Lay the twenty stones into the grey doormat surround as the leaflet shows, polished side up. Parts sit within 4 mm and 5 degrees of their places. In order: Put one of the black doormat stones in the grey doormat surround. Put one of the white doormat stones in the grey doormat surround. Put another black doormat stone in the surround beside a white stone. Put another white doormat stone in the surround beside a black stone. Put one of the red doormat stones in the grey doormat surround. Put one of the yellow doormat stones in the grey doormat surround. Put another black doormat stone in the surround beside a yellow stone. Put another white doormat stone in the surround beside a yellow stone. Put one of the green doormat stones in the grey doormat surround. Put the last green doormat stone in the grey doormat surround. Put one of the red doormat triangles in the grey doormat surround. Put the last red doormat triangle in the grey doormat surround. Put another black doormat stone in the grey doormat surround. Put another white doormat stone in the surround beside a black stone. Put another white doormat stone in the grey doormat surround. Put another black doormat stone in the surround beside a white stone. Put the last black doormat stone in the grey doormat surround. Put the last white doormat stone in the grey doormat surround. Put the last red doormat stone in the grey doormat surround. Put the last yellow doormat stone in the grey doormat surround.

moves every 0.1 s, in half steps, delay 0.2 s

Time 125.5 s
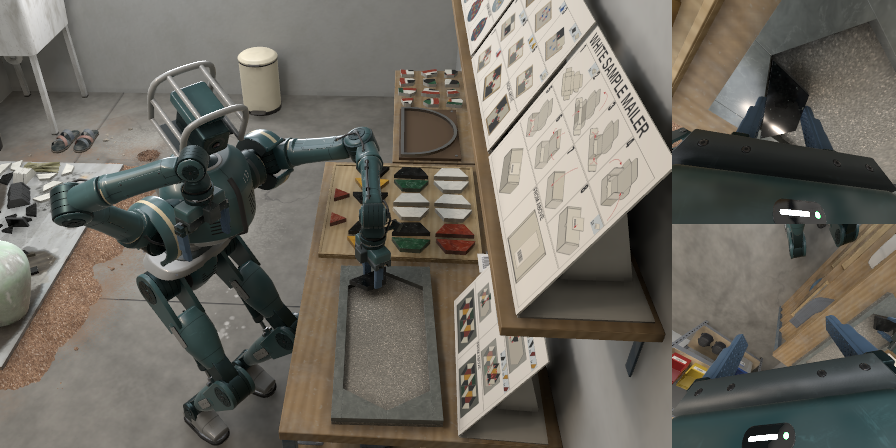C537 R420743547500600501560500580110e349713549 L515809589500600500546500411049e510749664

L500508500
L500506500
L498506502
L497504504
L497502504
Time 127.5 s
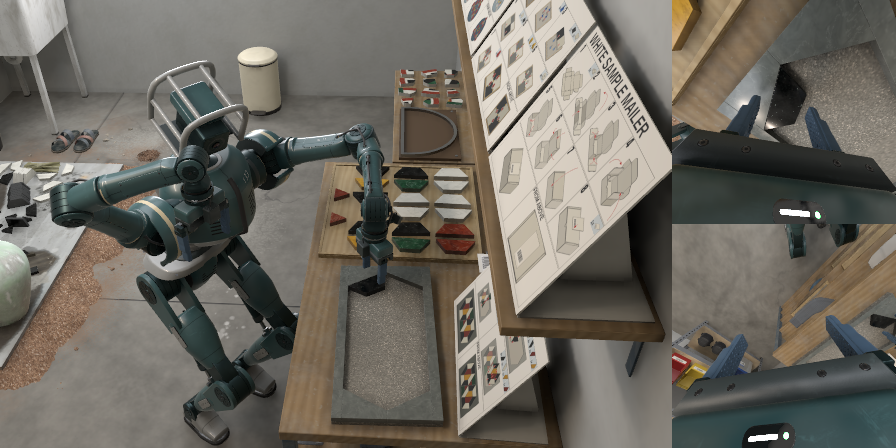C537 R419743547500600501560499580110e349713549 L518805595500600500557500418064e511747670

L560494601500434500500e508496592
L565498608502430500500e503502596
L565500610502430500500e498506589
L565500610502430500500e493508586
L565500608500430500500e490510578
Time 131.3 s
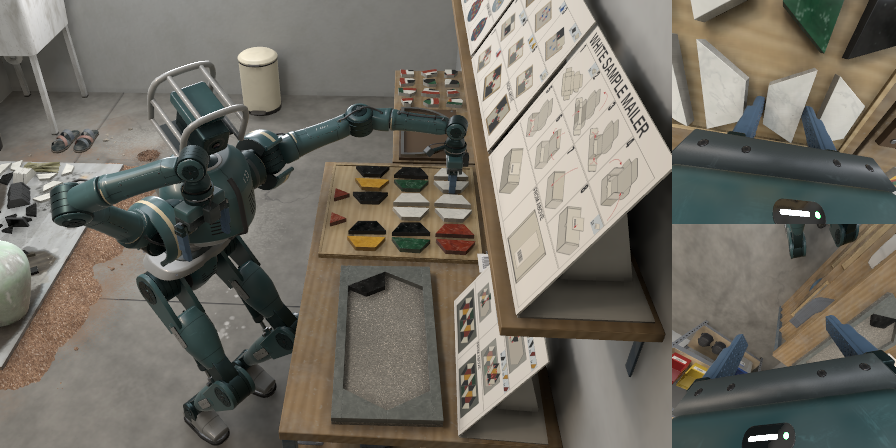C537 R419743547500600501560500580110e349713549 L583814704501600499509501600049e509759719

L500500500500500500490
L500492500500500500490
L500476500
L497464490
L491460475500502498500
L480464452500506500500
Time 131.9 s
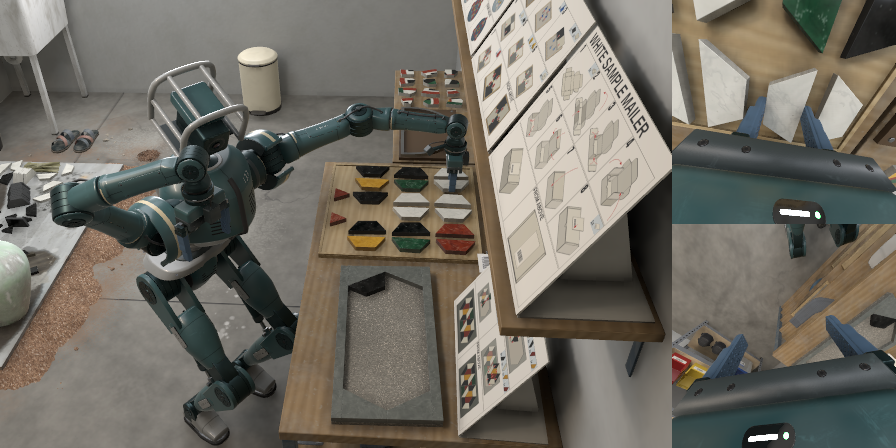C537 R420743547500600501560500580110e349713549 L583811704501600499509501600049e509758718

L471474431500508500500
L462484408500510500500
L453490389500514500500e501484492
L449494378500516500500e505482479
L447498376498514502500e510484468
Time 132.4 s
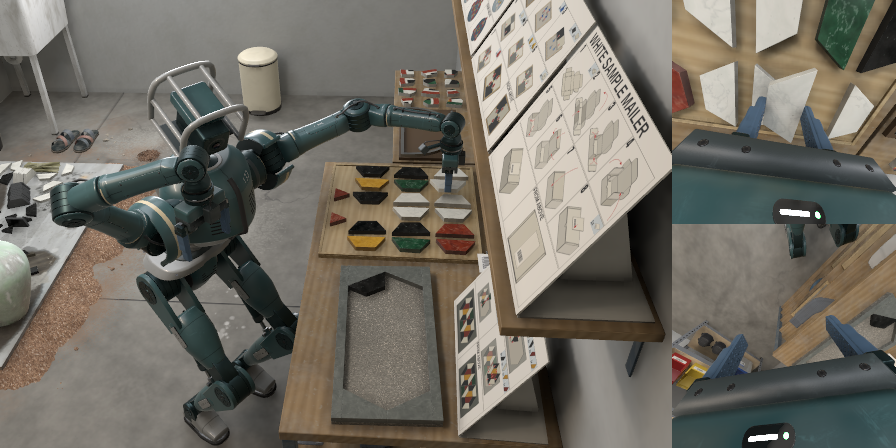C537 R420743547500600500560500580110e349713549 L576804686501600499516500599049e508754719

L447500376498514502500e513484458
L447498376500514500500e514484450
L447498376500516500500e514484440
L449500376498516500500e515484429
L449500378500514500500e512486422
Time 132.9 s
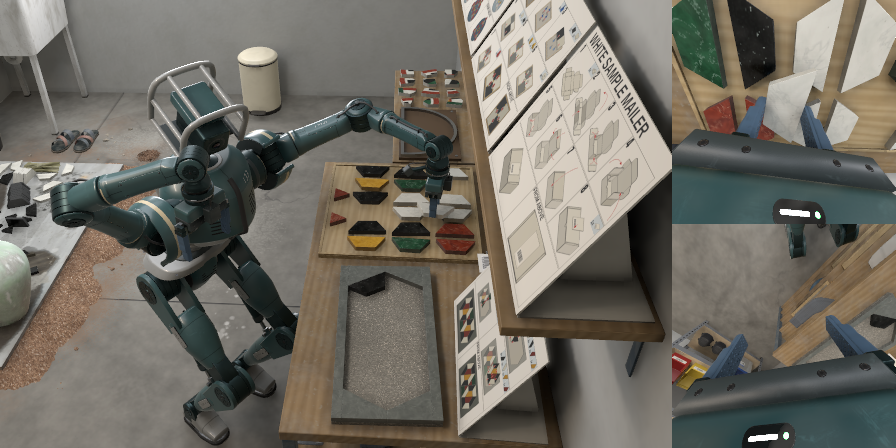C537 R420743547500600500560500580110e349713549 L561803652501600500530500595049e511750707

L447498376500514502500e509488414
L449498376500514500500e504490409
L449500378498516500500e500496405
L450504382500514500500e493502402
L453508389500514500500e487504405
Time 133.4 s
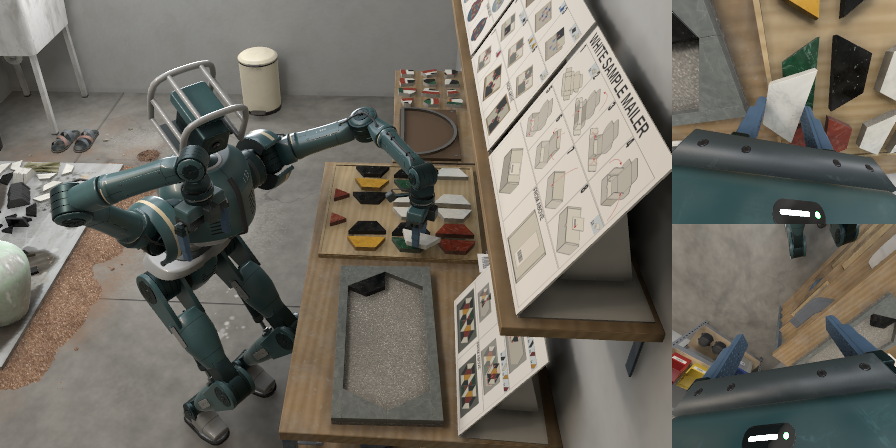C537 R420743547500600500560500580110e349713549 L546803618500600500543500590049e513747682

L459510405500512500500e483506418
L468514424498508500500e485510431
L477516445498506500500
L485514466
L494508483500502500500
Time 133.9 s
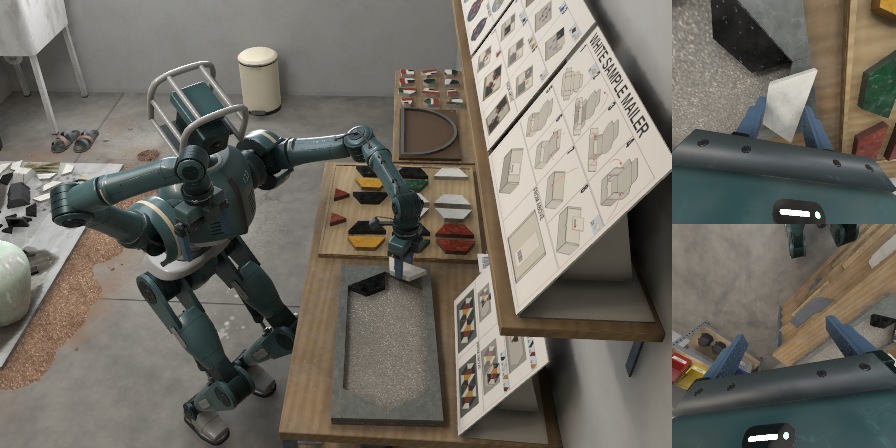C537 R419743547500600500560500580110e349713549 L535806592500600500553500585049e509749661

L497504494500502500500
hold
hold
hold
L500500502
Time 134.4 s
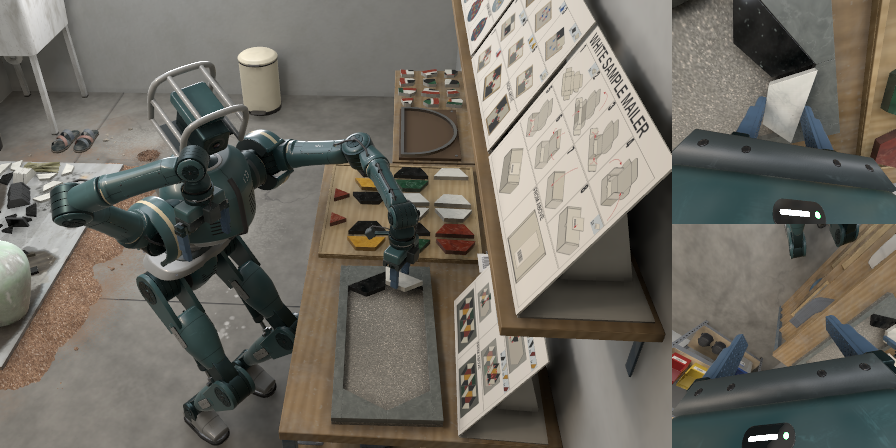C537 R420743547500600501560500580110e349713549 L533808588500600500554500584049e508750659

L500504502
L500508502498500498500
L500508502
L500506502
L500506500
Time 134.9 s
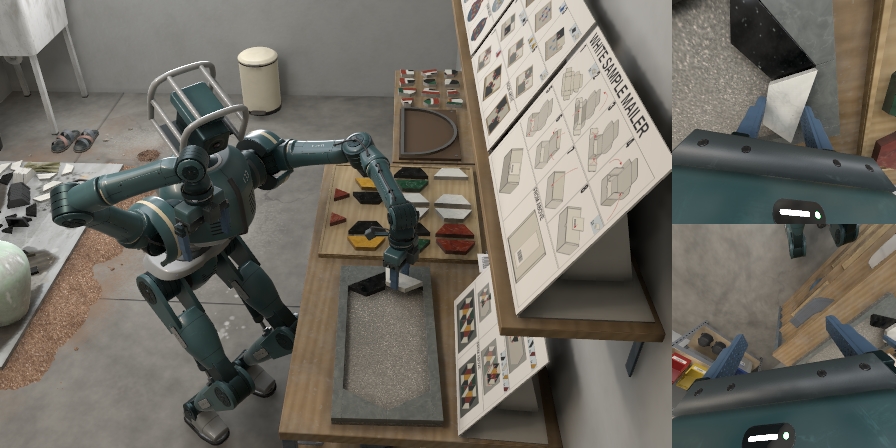C537 R420743547500600501560500580110e349713549 L534810589500600499554501584049e509751660

L500506500
L500506500
L500504502
L500502502
hold
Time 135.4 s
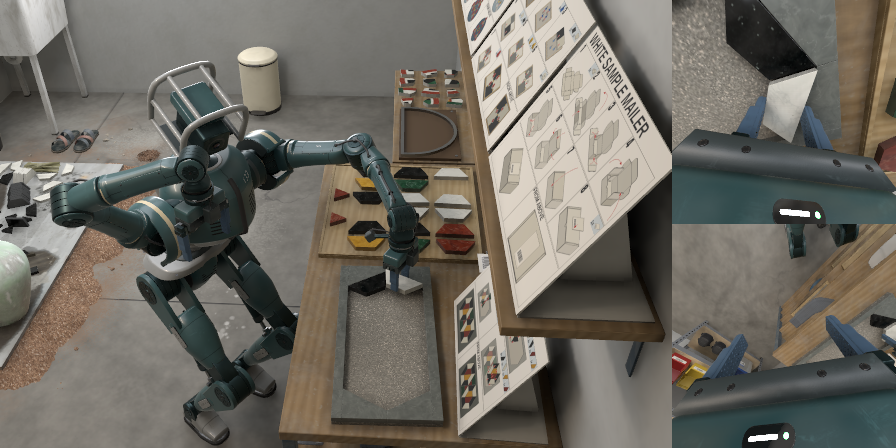C537 R420743547500600501560500580110e349713549 L534812589501600499554501584049e509752660

hold
L500500502500500500515
hold
hold
hold
hold
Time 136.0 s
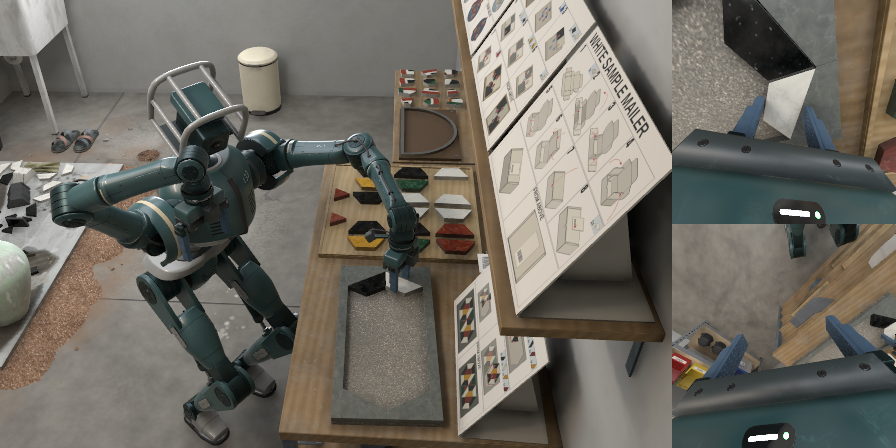C537 R419743547500600501560500580110e349713549 L534812589501600499554501584063e509752661

hold
L500494500
L500484500
L497474506
L495468523500498500500
L494470545500494500500
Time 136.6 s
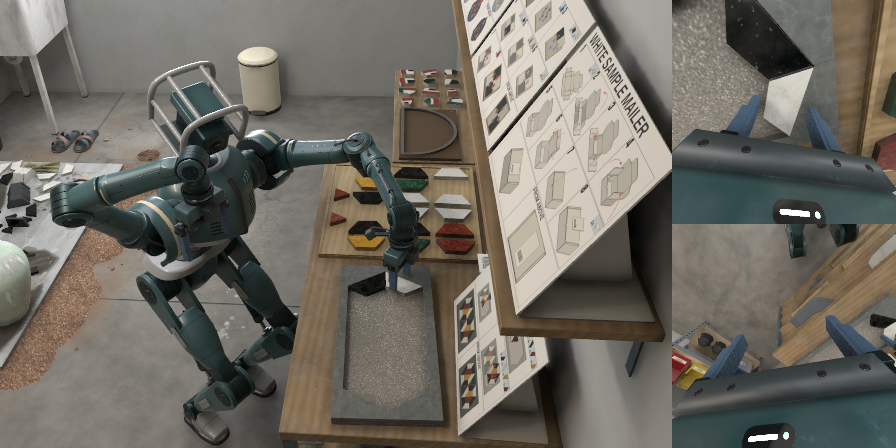C537 R419743547500600501560500580110e349713549 L533809590501600499554501584064e509750661

L489478568500490502500e509472571
L484486591500486502500
L482490611502484500500
L480496622502482500500
L478498624500482502500
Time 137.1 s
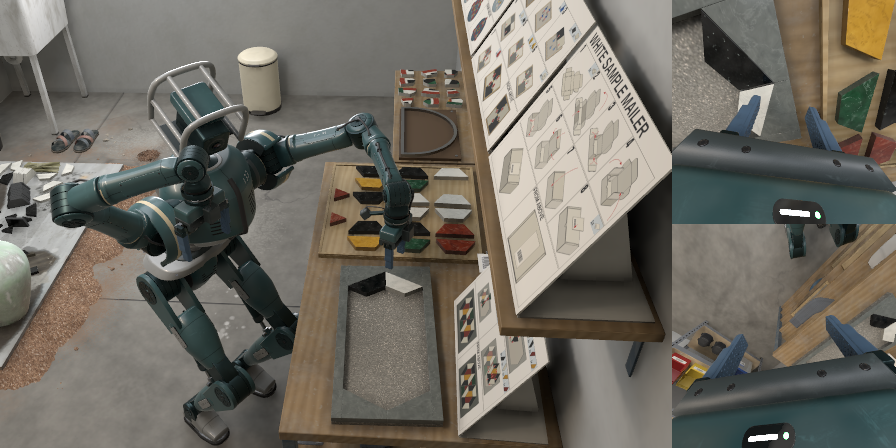C537 R419743547500600501560499580110e349714549 L530803610501600499545500589064e512744684

L478500624500482502500e482506623
L480500624502482500500
L480500624502484500500
L480500624502484502500
L480500626502482502500
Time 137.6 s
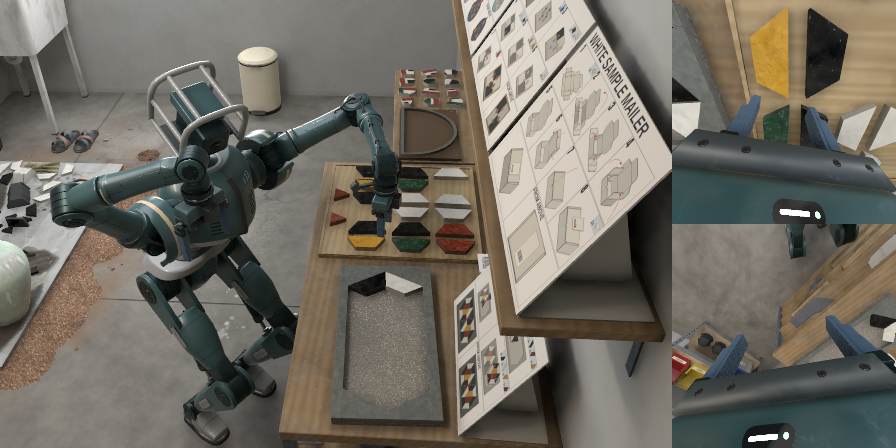C537 R419743547500600501560499580110e349713549 L525803644501600499530501595064e506748718

L480502626502482502500
L480506620502482502500
L483510613502484500500
L485512599502486500500
L488518578502488502500
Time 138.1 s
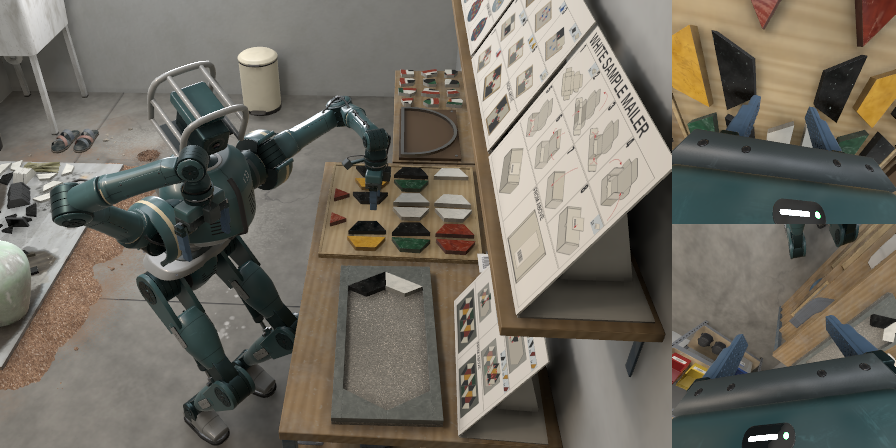C537 R419743547500600501560499580110e349714549 L519804674500600499516501599064e495763741

L491518558502492502500
L495518537502496500500
L499512520502496500500
hold
L500502502
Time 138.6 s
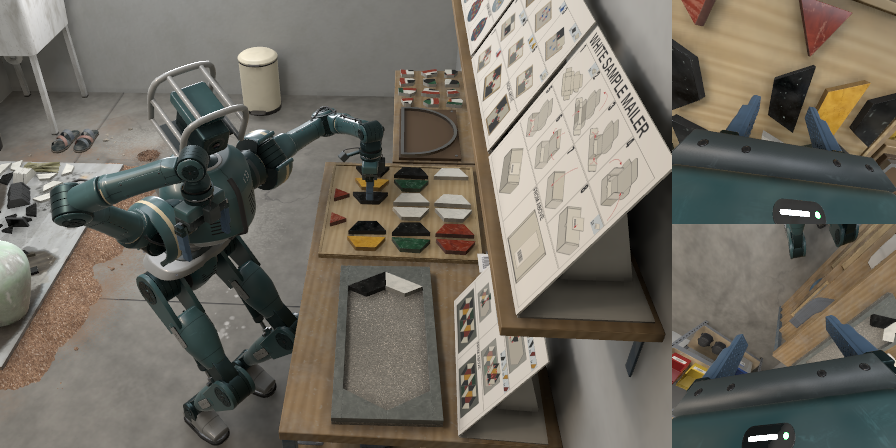C537 R419743547500600501560499580110e349713549 L517809691500600500507500600064e481780752

hold
L500500500
L500508500
L500526500
L500530500
L500520500
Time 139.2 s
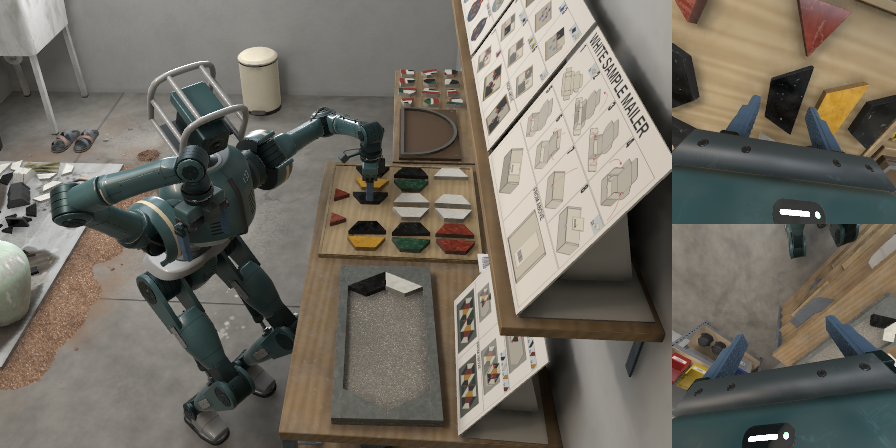C537 R419743547500600501560500580110e349713549 L517810691500600500507500600064e481780752

L500510500
hold
hold
hold
L500498500500500500460
L500498500500500500460
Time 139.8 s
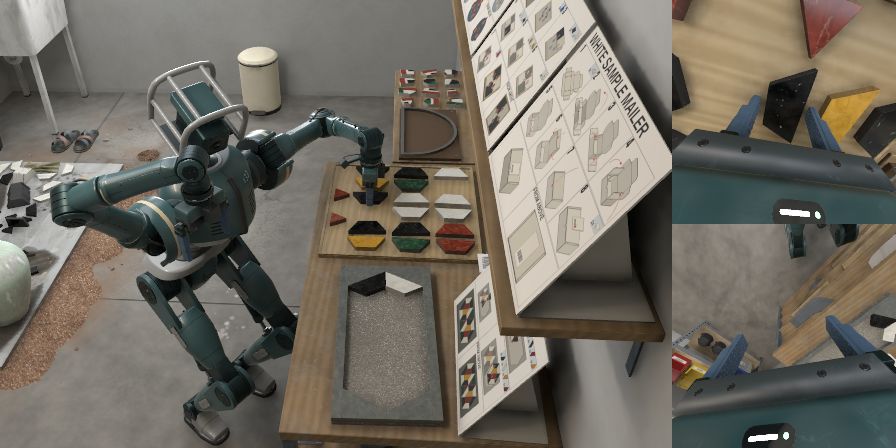C537 R419743547500600501560500580110e349713549 L517814691500600500507500600064e479781753

L500500500500500500460
L500500500500500500460
L500500500500500500490
L500500500500500500490
L500492500500500500490
L500476500
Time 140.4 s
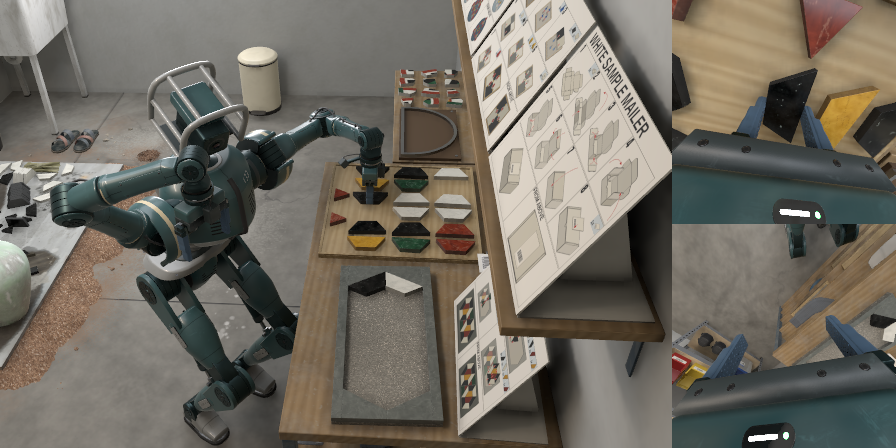C537 R419743547500600501560500580110e349713549 L517814691500600500507500600049e479781753

L505458491500504500500
L513444478502512500500
L526448456502522500500
L540460434500530500500
L551476415500542500500
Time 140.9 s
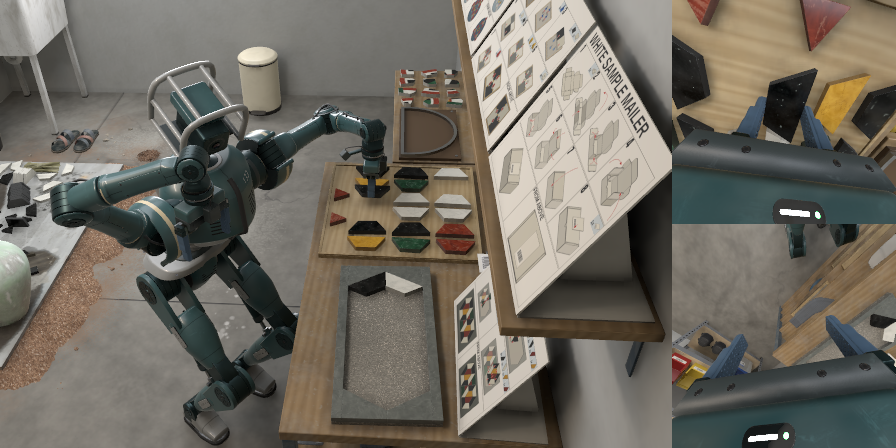C537 R419743547500600500560500580110e349713549 L520803686500600501516499599049e487773749

L561486395500552500500
L565494384500556500500e568428402
L569498382498556500500e560438391
L566500386498554500500e550454390
L562502393498552498500e542472390
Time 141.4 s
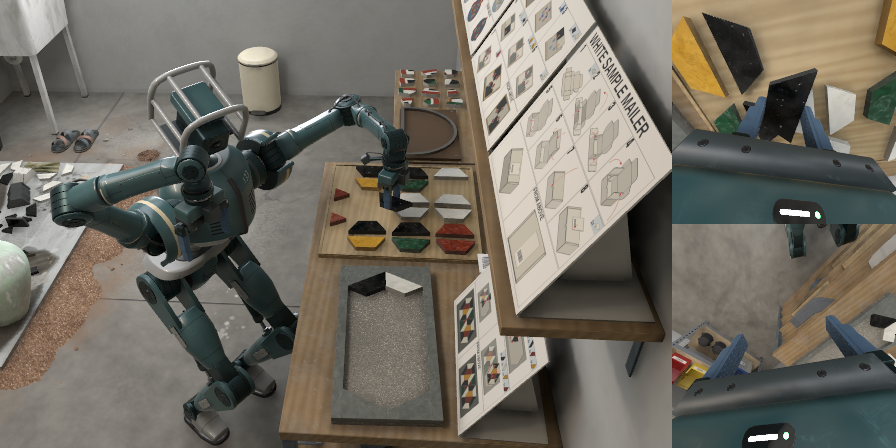C537 R420743547500600500560500580110e349713549 L536799658499600501559499581049e505754725

L554500408498546498500e531484401
L545500427500536498500e521492416
L532500449500526498500e512496440
L520500469500516498500
L512498484498508500500
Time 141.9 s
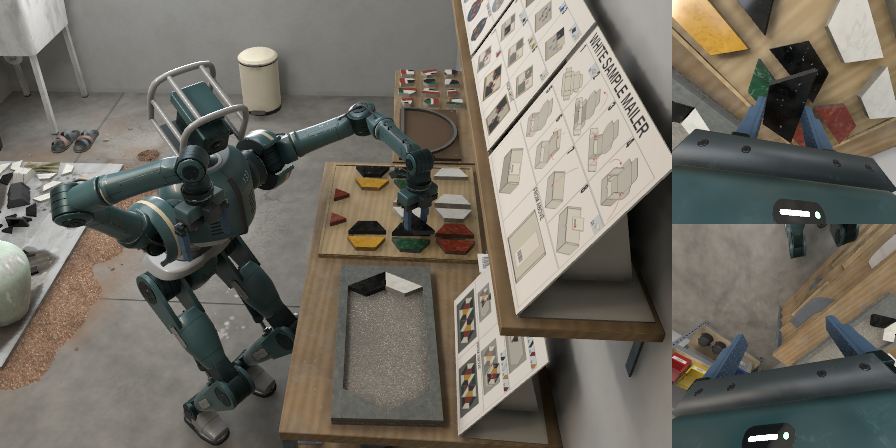C537 R420743547500600500560500580110e349714549 L549800635500600501585500552049e512749700

hold
hold
hold
L500498500 B500500495
B499501483
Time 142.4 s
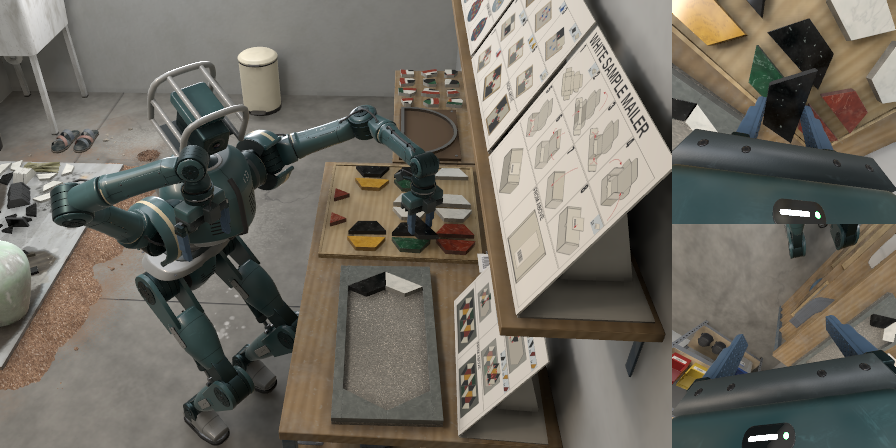C537 R420743547500600501560500580110e349714549 L551800632500600500587500549049e513749697

B499502466
B498502451
B498502441
B498503437
B498503439
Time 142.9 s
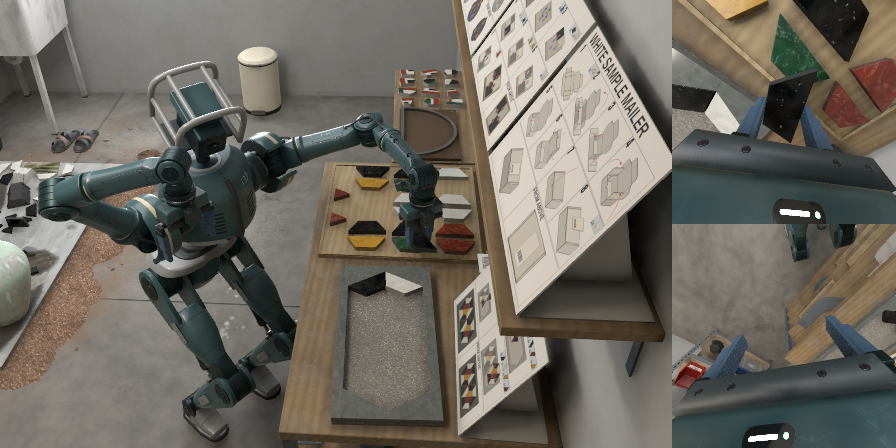C537 R408743546500600501569500573110e340714554 L548800615500600500592500539049e517749687

L500498502500500498500 B498503447
L500498500 B499502460
B499501478
hold
hold
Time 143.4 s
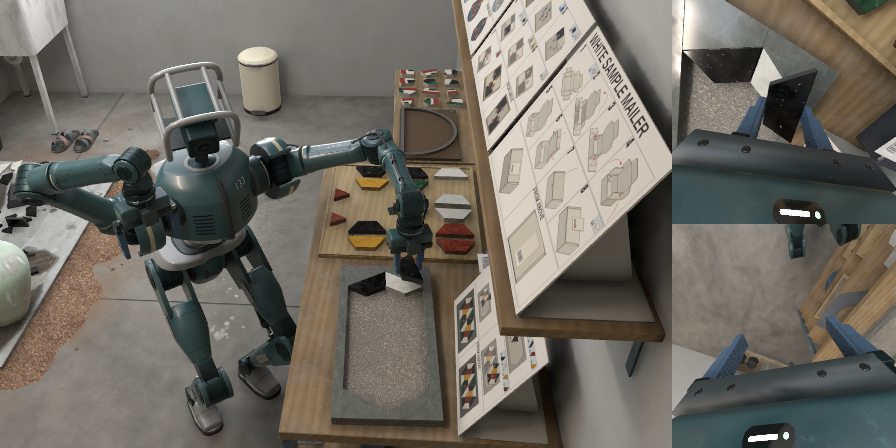C537 R387743547500600500582499557110e321714571 L538800587501600500598499520049e522749661

hold
hold
hold
hold
L509522459500518500500
L515544417500536500500
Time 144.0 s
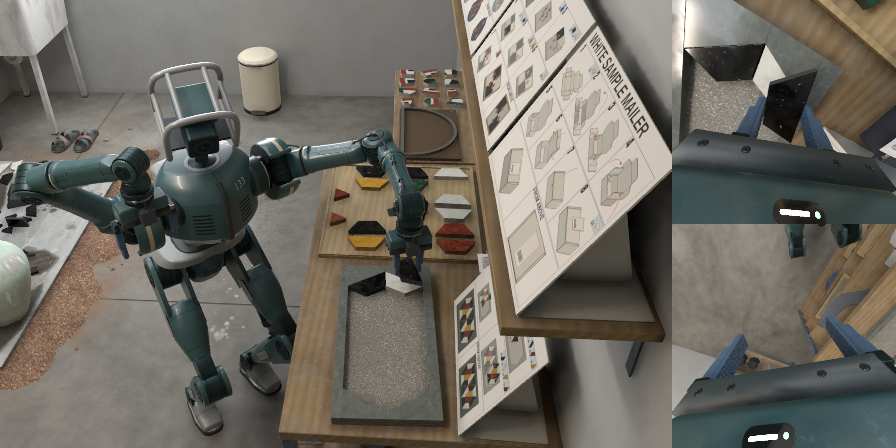C537 R387743547500600500582500558110e321714571 L538800588501600500598499520049e522749661

L513546418500534502500
L510530440498526500500
L506512469
hold
L500498500500502500500
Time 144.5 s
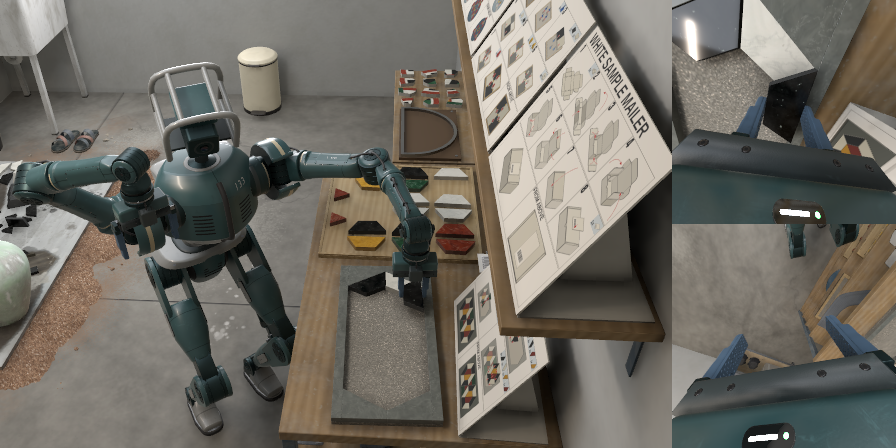C537 R387743547500600500582500558110e321714571 L541808571500600500600500496049e518755643

hold
L500498500500500500500
L500500500
L500502502
L501504504498500500500
L500506502
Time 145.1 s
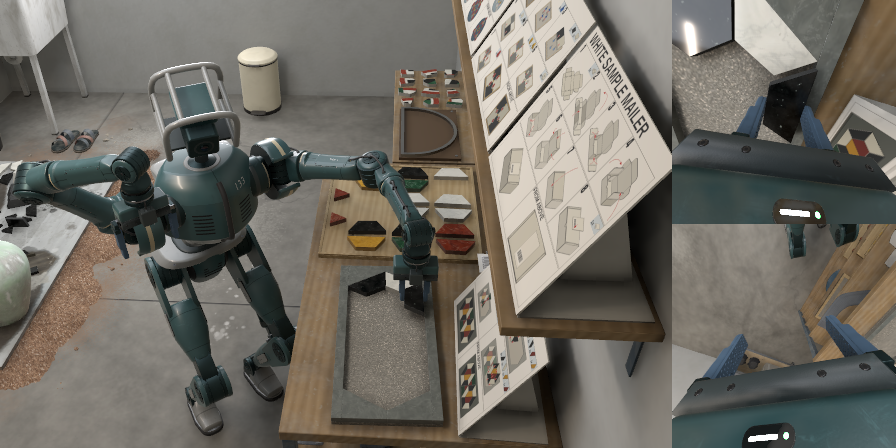C537 R387743547500600500582500558110e321714571 L541808571500600499600500495049e518755643

L500506502
L500506500
L502506500
L502506502
L503504506
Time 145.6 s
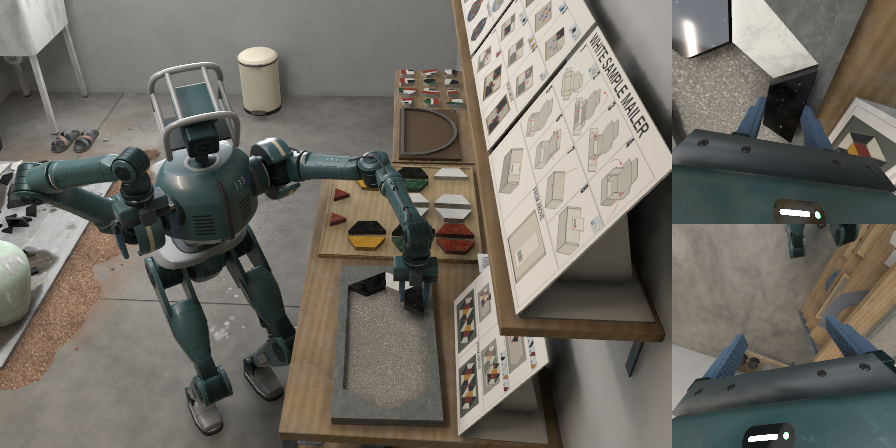C537 R387743547500600500582500558110e321714571 L541810571500600499600500495049e519756644

L505502505
L503502504
hold
hold
hold
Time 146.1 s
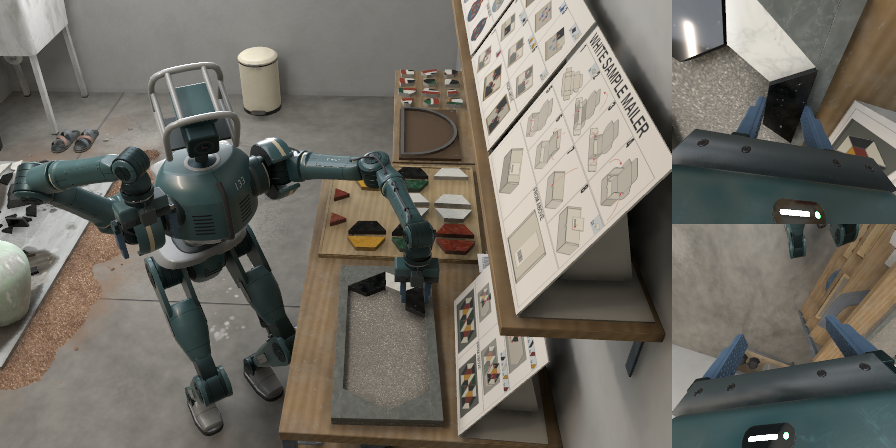C537 R387743547500600500582500558110e321714571 L542812572500600499600500495049e519757645

L500500500500500500515
hold
hold
hold
hold
hold
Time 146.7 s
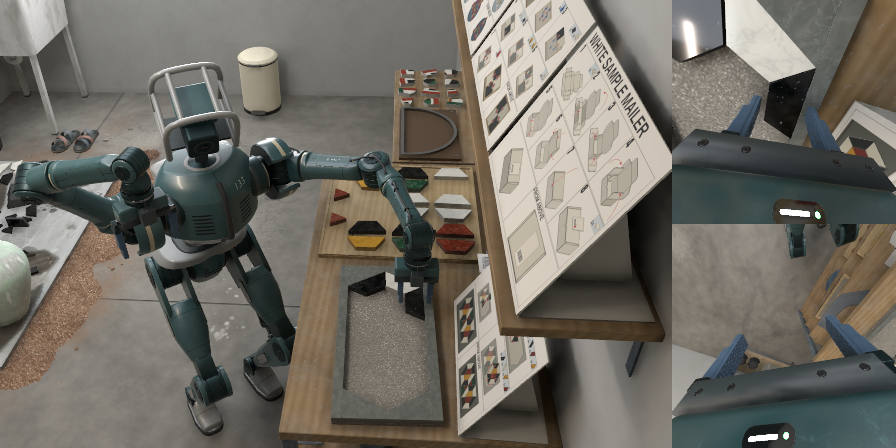C537 R387743547500600500582500558110e321714571 L542812572500600499600500495064e519757645

L500494500
L500482500e496486501
L499472510500498500500
L495468525500494500500
L496472549500486500500
L502478576500478500500
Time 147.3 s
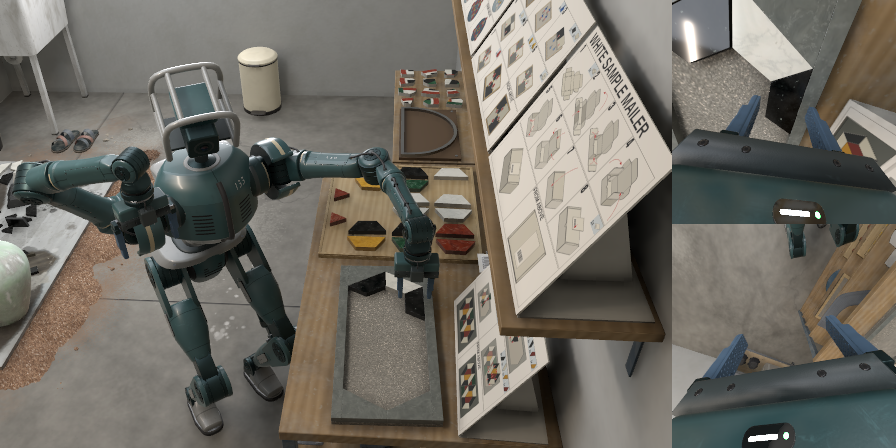C537 R387743547500600501582500558110e321714571 L542807575500600499600500497064e520754647

L511486601500472500500
L520492620500466500500e515496617
L525498630500462502500
L528500632500462502500
L534500633502462502500
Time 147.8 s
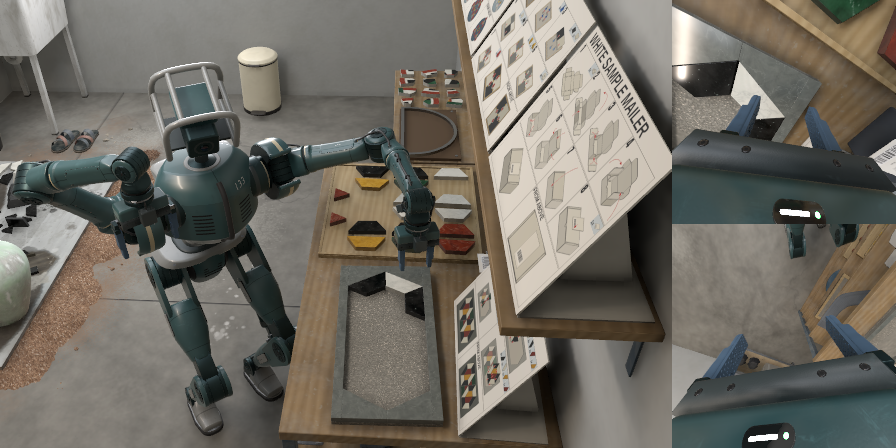C537 R387743547500600501582499558110e321714571 L546803603501600498597500525064e524753676

L538500632502462500500
L540500632502462500500
L539500630502462502500
L541500630500462502500
L543500629502460500500
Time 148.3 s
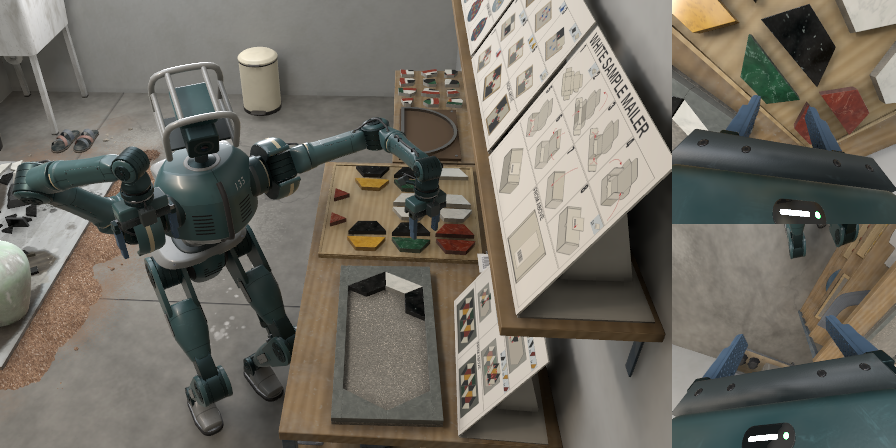C537 R387743547500600501582499558110e321714571 L556803639500600498582501558064e520764705

L543498629502460500500
L543498629502462500500
L543500629502462500500
L545500629502462500500e479526525
L547500629502462500500e486522516
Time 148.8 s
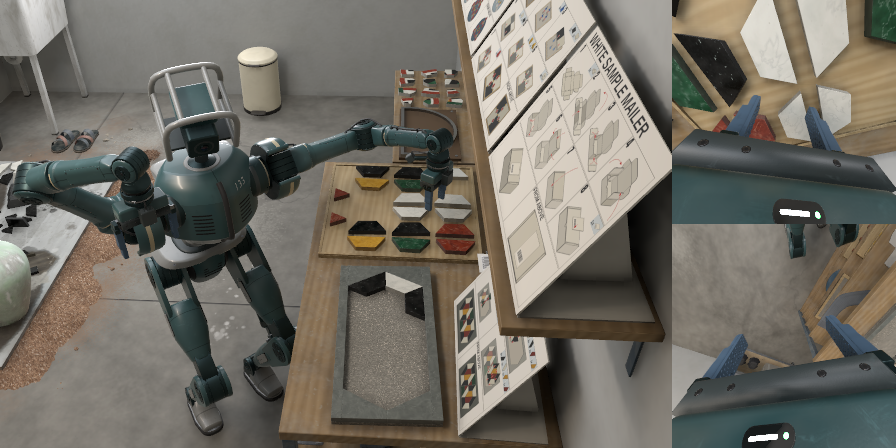C537 R387743547500600501582499558110e321714571 L567803674500600499555501583064e512774720

L547502629502462500500e495512507
L545504625502464500500e498502502
L542508618502466500500e505492495
L537512600504470499500
L531516581504476499500
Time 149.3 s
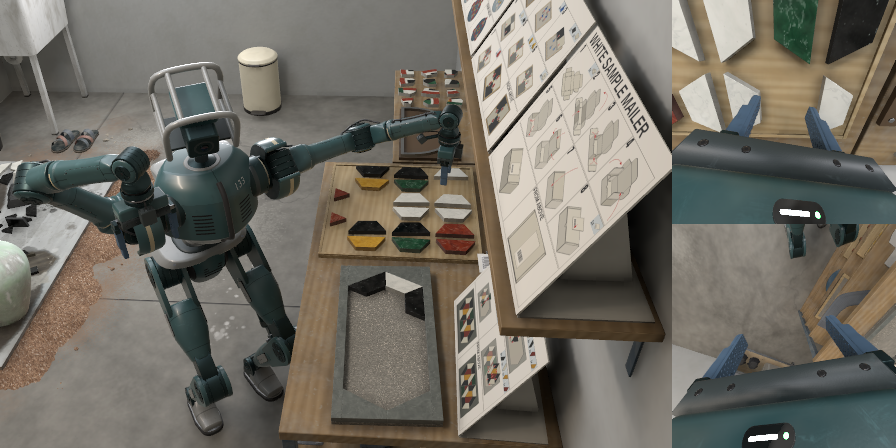C537 R387743547500600500582500558110e321714571 L580805709500600498523502597064e510777722

L524516557502484500500
L517514536502490498500
L511510519502494498500
hold
hold
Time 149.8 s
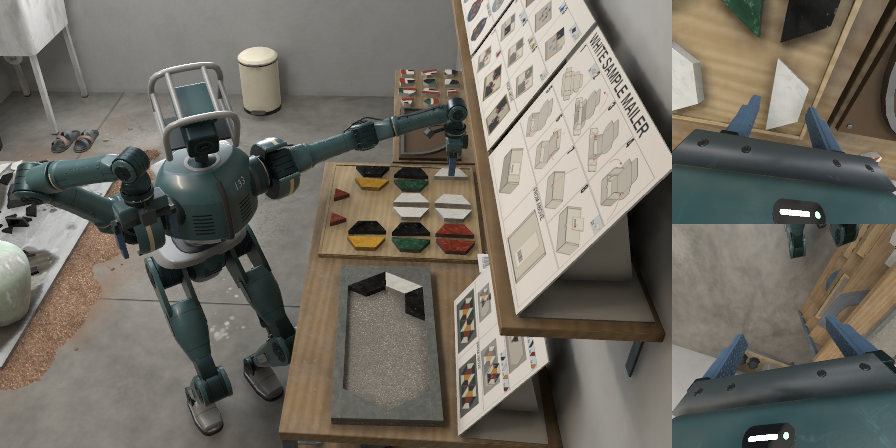C537 R387743547500600500582500558110e321713571 L585809723500600499508501600064e512774719

hold
hold
L500516500
L500530500498500498500
L498526500
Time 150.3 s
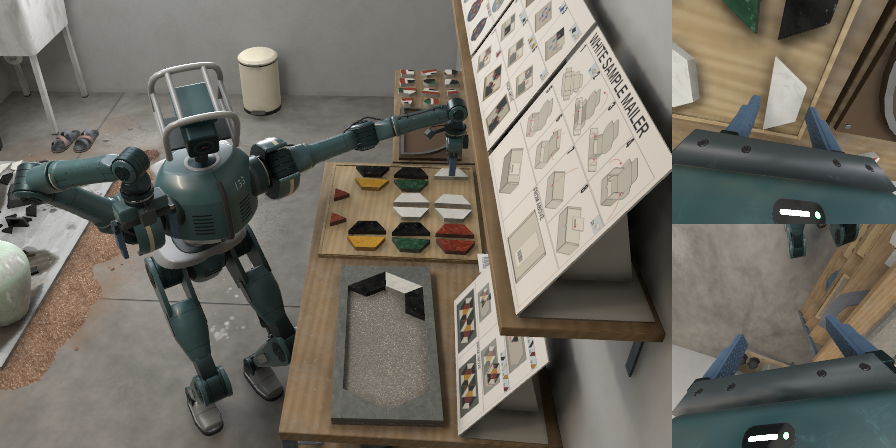C537 R387743547500600500582500558110e321713571 L585810723500600500508500600064e512774720

L500512500
hold
L500500500
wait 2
L500500500500500500460
L500500500500500500460
